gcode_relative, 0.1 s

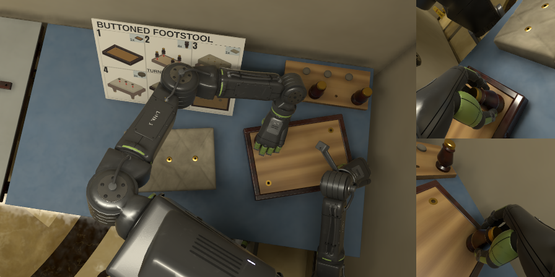R 449 -230 84, 1 0 -100, 83 -55 1, 37, tips 15 21 124, 22 72 125, 4 73 125, -12 67 122, -27 69 109. L 397 26 81, 0 0 -100, 98 22 0, 37, tips 16 -22 124, 21 -74 125, 3 -73 125, -13 -68 122, -28 -71 109. Base. Camera 129 47 1236, 15 10 -98, 55 -83 0

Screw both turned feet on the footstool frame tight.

T1 G91 G1 X-0.4 Y0.7 Z0.9 A-0.1 B0.2 C-5.2 S21.3
T1 M100 (thumb) 0.0 -6.0 2.0
T1 M100 (index) 1.1 2.8 0.9
T1 M100 (middle) -0.1 1.3 0.5
T2 G91 G1 X0.3 Y-0.3 Z0.4 A0.0 B0.1 C-5.1 S21.7
T2 M100 (thumb) -0.2 7.2 2.1
T2 M100 (index) 0.0 -4.4 0.8
T2 M100 (middle) -1.0 -1.7 1.0
